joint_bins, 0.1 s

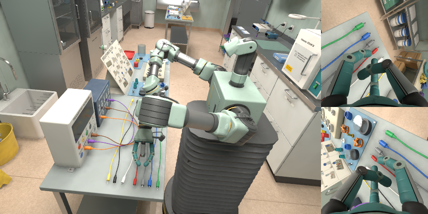R joints 109 24 -122 117 -134 133 131, 412 -260 925, -2 -69 -72, 2 72 -69, 24, tips 0 28 102, 14 8 147, -14 8 146. L joints 114 20 -129 117 -124 121 136, 416 259 925, -2 69 -72, -2 72 69, 24, tips 0 -29 103, 14 -8 146, -13 -8 146. Torso joints 308. Base. Camera 357 798 1614, 0 -82 -58, -100 -6 7

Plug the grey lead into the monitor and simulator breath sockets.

124 129 130 125 128 128 133 43 128 128 128 128 128 128 128 128 128 124 128 128 126 128 128 132 43 128 128 128 128 128 128 128 128 128 128 128 128 128
